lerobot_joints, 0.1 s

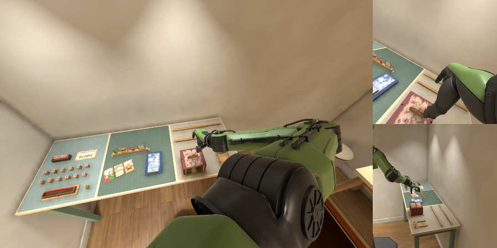R joints -42 69 127 -50 95, 361 -363 268, 19 11 -98, 87 -48 11, 50, tips 15 2 125, 15 90 126, 7 44 75, -10 40 66. Torso joints 934. Base. Head -43 49. Camera 107 -53 886, 48 -45 -76, -68 -73 0
{"j1.pos": -41.9, "j2.pos": 68.6, "j3.pos": 127.4, "j4.pos": -49.7, "j5.pos": 95.4, "grip.pos": 52, "thumb_x.pos": 15.0, "thumb_y.pos": 2.2, "thumb_z.pos": 124.7, "index_x.pos": 15.0, "index_y.pos": 90.3, "index_z.pos": 125.7, "middle_x.pos": 6.6, "middle_y.pos": 43.7, "middle_z.pos": 74.8, "ring_x.pos": -9.9, "ring_y.pos": 40.4, "ring_z.pos": 65.9, "t1.pos": 934.3, "forward.pos": 0.0, "left.pos": 0.0, "turn_left.pos": 0.0, "pan.pos": -43.2, "tilt.pos": 49.1}

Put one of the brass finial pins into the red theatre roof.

{"j1.pos": -42.3, "j2.pos": 64.7, "j3.pos": 121.4, "j4.pos": -42.9, "j5.pos": 84.0, "grip.pos": 40, "thumb_x.pos": 15.0, "thumb_y.pos": 12.8, "thumb_z.pos": 124.2, "index_x.pos": 15.0, "index_y.pos": 80.7, "index_z.pos": 125.3, "middle_x.pos": 6.6, "middle_y.pos": 43.7, "middle_z.pos": 74.7, "ring_x.pos": -9.9, "ring_y.pos": 40.4, "ring_z.pos": 65.3, "t1.pos": 934.3, "forward.pos": 0.0, "left.pos": 0.0, "turn_left.pos": 0.0, "pan.pos": -43.2, "tilt.pos": 49.1}
